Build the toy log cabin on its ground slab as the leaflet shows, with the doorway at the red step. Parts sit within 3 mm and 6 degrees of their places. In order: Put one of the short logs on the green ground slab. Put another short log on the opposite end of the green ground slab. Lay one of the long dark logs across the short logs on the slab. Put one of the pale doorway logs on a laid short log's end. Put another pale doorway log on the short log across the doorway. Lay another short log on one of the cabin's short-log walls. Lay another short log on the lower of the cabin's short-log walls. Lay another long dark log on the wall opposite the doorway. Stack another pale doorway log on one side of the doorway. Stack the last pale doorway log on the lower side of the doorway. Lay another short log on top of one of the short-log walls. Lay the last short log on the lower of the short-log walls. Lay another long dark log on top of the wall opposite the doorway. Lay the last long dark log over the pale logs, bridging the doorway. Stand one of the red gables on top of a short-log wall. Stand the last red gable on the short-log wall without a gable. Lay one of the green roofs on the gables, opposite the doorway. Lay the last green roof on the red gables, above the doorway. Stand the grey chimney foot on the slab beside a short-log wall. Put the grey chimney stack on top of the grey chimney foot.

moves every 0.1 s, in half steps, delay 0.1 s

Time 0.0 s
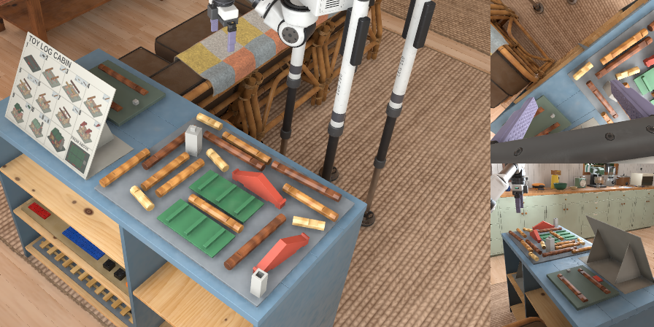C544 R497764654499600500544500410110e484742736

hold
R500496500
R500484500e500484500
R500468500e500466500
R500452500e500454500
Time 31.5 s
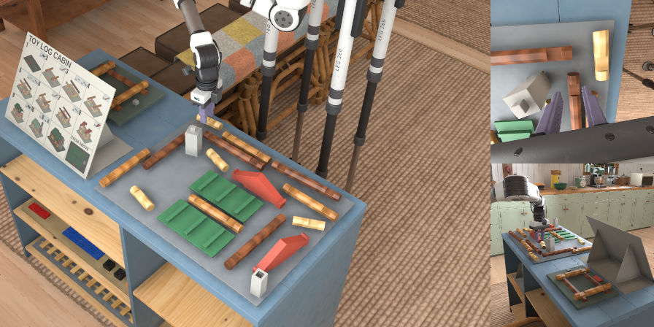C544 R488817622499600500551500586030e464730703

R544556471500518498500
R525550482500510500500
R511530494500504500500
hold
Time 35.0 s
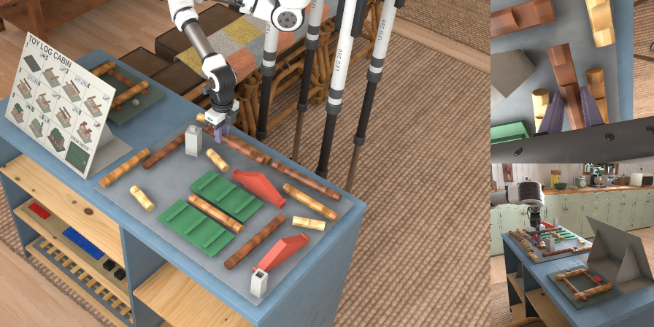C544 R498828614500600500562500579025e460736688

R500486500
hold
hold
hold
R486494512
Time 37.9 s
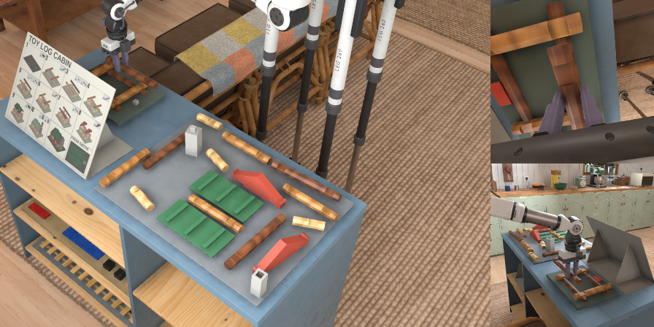C544 R407822696501600500563500577025e480740743

R467522527
R486520512
hold
R500500498
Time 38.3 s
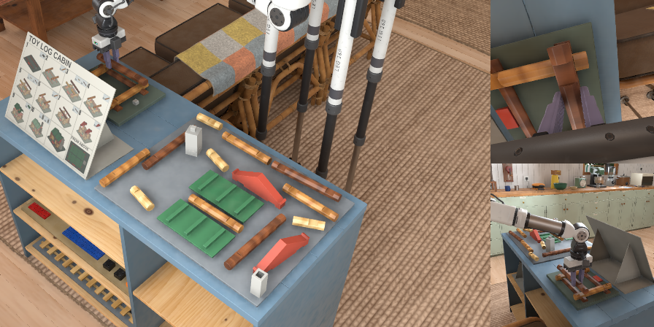C544 R399825703500600500563500577025e478744742

hold
hold
hold
R500510500
R498520502
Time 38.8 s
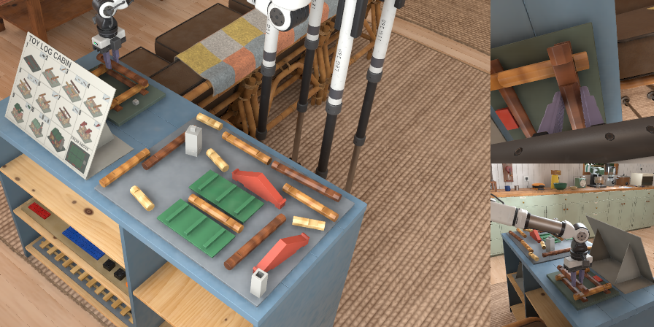C544 R399825703500600500563500577025e477744742

R498522502
R500516500
R500514500
R500514500
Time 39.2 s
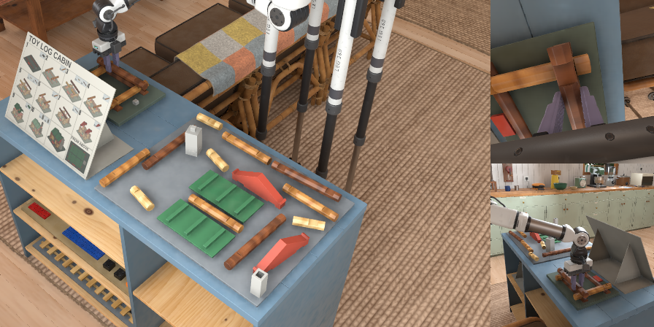C544 R399829703500600500563500577025e477746741

hold
hold
hold
R502500500
hold
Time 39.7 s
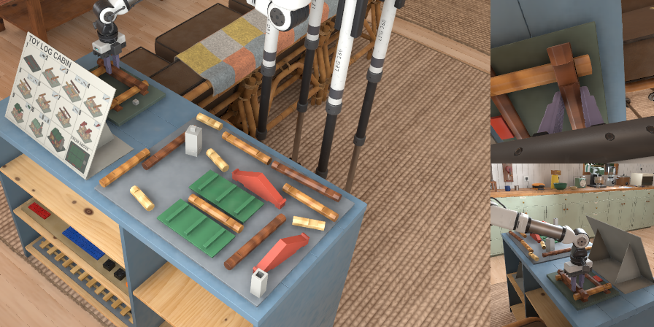C544 R399831703500600500563500577025e477747741

R502500500500500500512
hold
hold
hold
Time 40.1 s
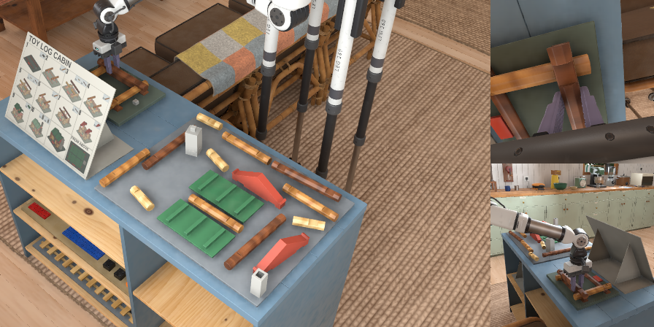C544 R399831703500600500563500577026e477747741

hold
hold
R500496498
R500478498
R502458498
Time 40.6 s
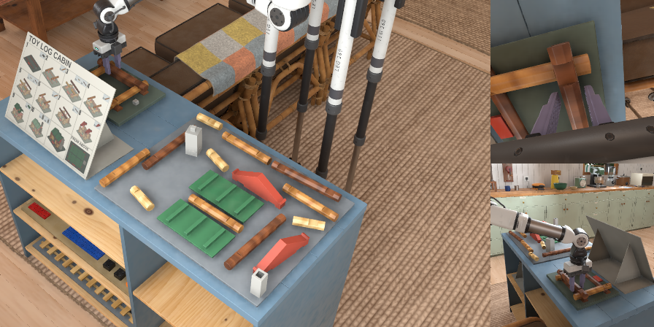C544 R399830703500600500563500577037e477747741

R511448494
R525452484500498500503
R551470466e521476520
R574488450500498500500
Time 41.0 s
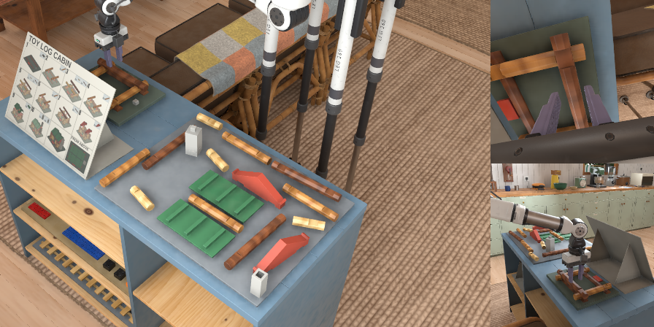C544 R403820701500600500563500578037e479741743

R590496439500498500500
R594498437500496498500
R597500436
R597502436
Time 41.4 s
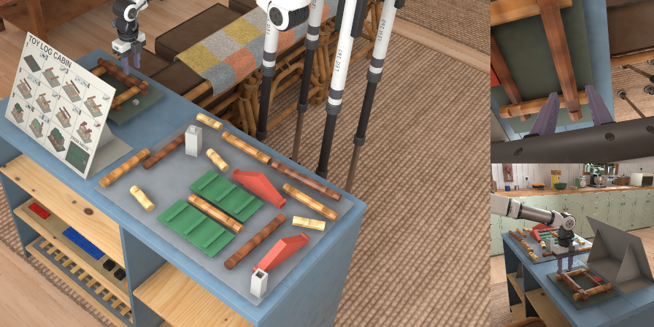C544 R420820688500600501561500579040e484736747

R597502436498498500500
R597502436500496500500
R597506436
R595510435500498498500e488492486
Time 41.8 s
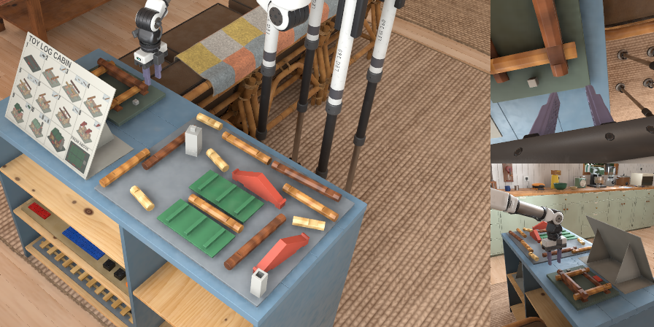C544 R440820674499600500560500580040e485731746

R594512437498496498500e483500481
R595510435e478500474
R597510436e472498461
R597510436500498500500e468498454
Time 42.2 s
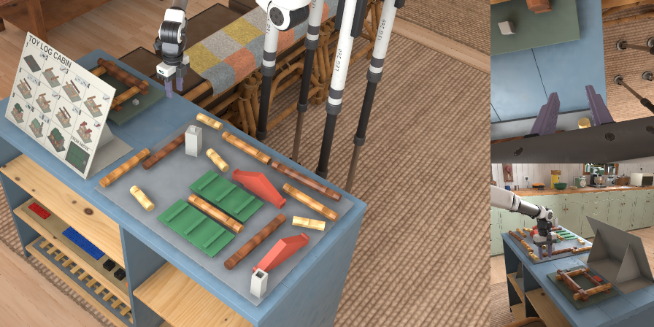C544 R459823661500600500558500581040e482729742

R594512437500496500500e463504447
R590512441e460510440
R573512452500498498500
R553512465500498498500
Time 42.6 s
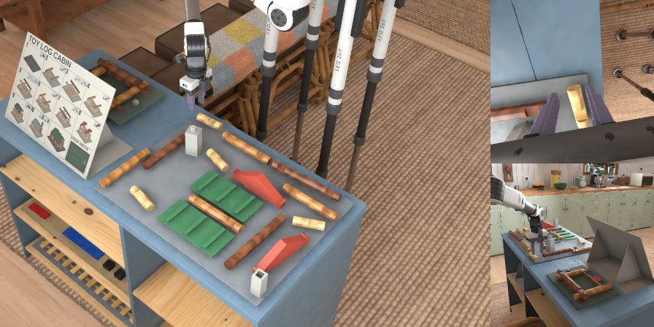C544 R478825647499600500557500582040e474730731

R527510482
hold
R500500500
hold
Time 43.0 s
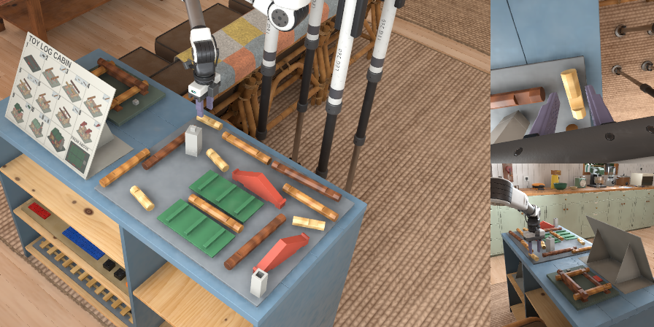C544 R483827644500600500556500583040e470731725

R498504500
R498526500
R500546500
R502550500
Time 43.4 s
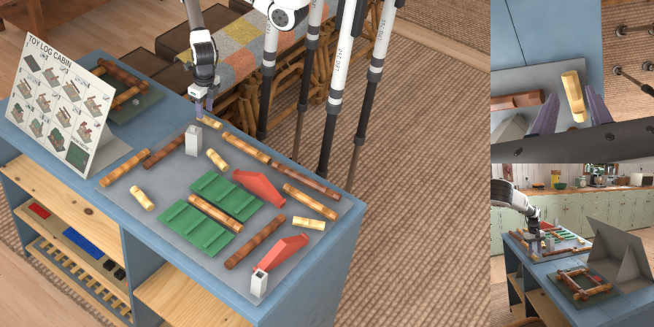C544 R483830644500600500556500583040e470733725

R500538500
R500520500
hold
hold
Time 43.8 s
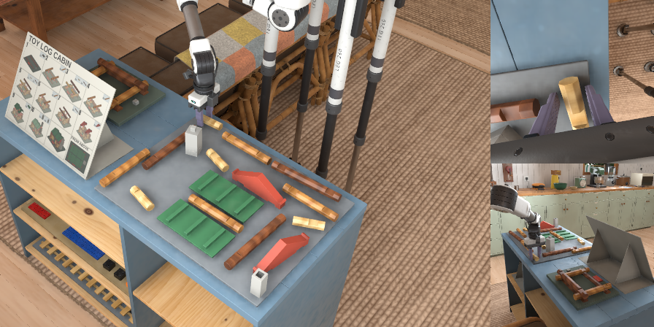C544 R483837644500600500556500583040e468738723

R500500500500500500460
hold
hold
hold
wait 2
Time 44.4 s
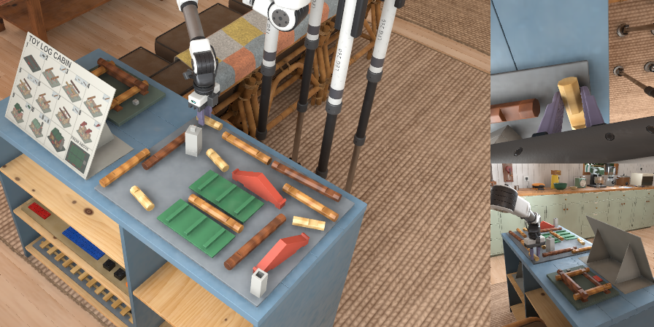C544 R483837644500600500556500583025e468738723

R500498500
R500488502
R500476502
R500460500
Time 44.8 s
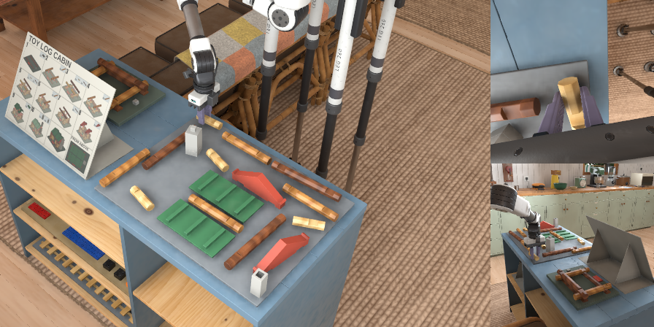C544 R483836644500600500556500583025e468737724

R500452500
R500458500
R500472500
R500486500
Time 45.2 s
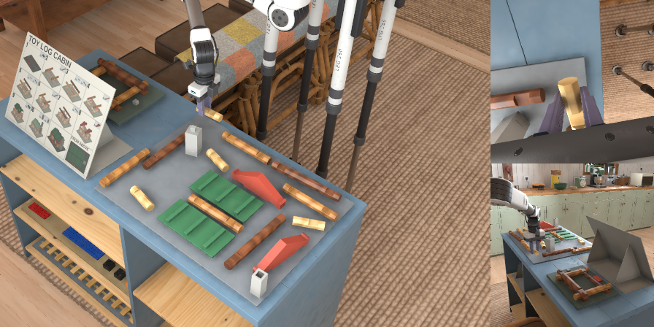C544 R483827644500600500556500583025e470732726

hold
hold
hold
R479500504
R456498509
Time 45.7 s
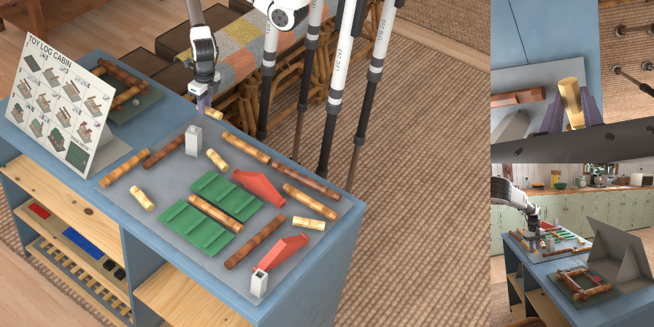C544 R483826644500600500556500583025e471731726

R426496515500502500500
R405494520500504500500
R394494524
R392494524500504502500
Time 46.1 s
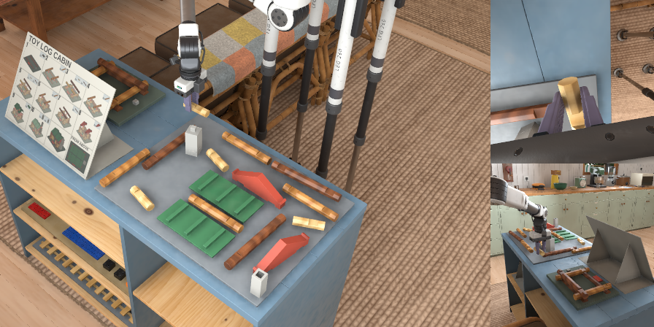C544 R469825647500600500557500582025e473731730

R390494523500504502500
R390494523
R392496524500502500500
R392496524500504502500
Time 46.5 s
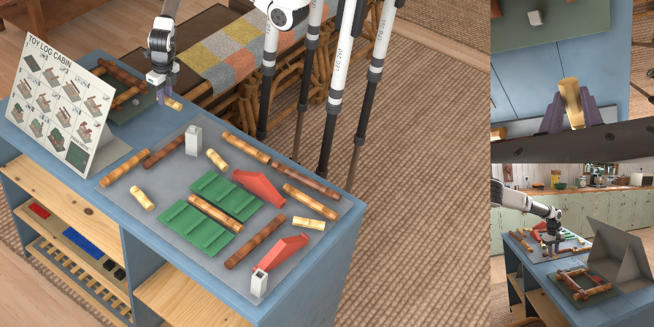C544 R444823653500600500559500581025e474733732

R392496524500504502500
R391496521500504502500
R391498521
R393500522500504500500
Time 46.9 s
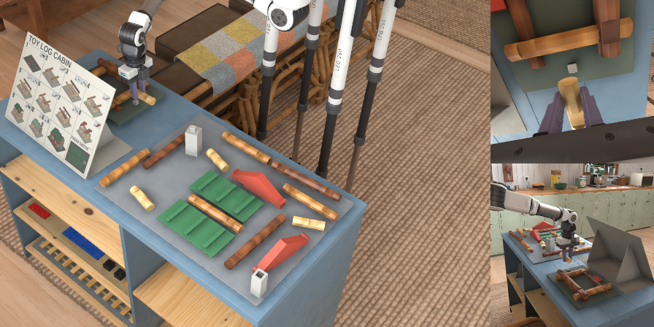C544 R425822658500600500561500579025e472736730

R399502523
R407506518
R433516513502502502500
R462526508
